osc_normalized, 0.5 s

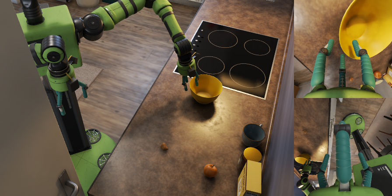R 411 42 340, 0 0 -100, 0 -100 0, 102. L 267 612 85, 11 20 -97, 48 85 23, 54. Camera 1130 57 1095, -63 24 -74, 36 93 0

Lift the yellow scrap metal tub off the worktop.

[0.000, 0.000, 0.000, 0.000, 0.000, 0.000, -1.00, 0.006, 0.016, -0.074, 0.000, 0.000, 0.000, -0.07]
